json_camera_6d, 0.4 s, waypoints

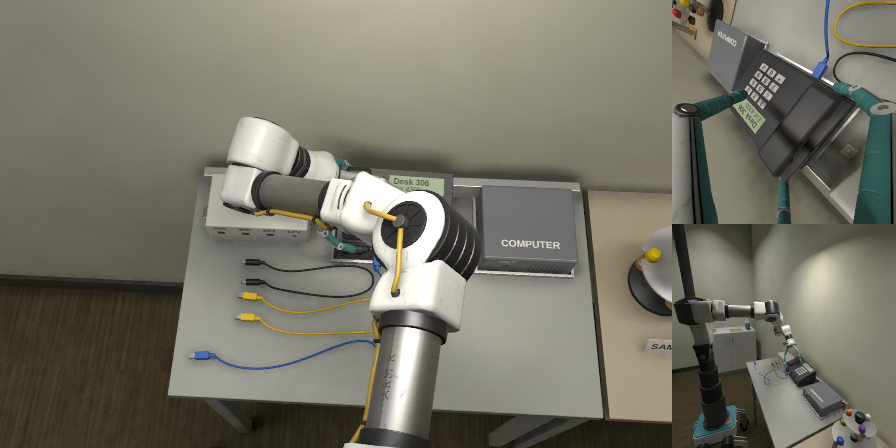R 67 -34 1265, 63 29 72, -77 15 61, 143, tips 0 -68 200, 75 42 198, -69 40 198. Base. Camera 1248, -1 -40 -92
{"arm": {"position": [0.067, -0.034, 1.265], "rotation": [-0.066, 0.945, -0.320, -0.774, 0.154, 0.615], "gripper": 0.143, "thumb": [0.000, -0.068, 0.200], "index": [0.075, 0.042, 0.198], "middle": [-0.069, 0.040, 0.198]}, "base": [0.000, 0.000, 0.000]}

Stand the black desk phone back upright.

{"arm": {"position": [0.068, -0.031, 1.274], "rotation": [-0.072, 0.946, -0.315, -0.774, 0.146, 0.617], "gripper": 0.129, "thumb": [0.000, -0.068, 0.200], "index": [0.011, 0.033, 0.196], "middle": [-0.013, 0.030, 0.196]}, "base": [0.000, 0.000, 0.000]}
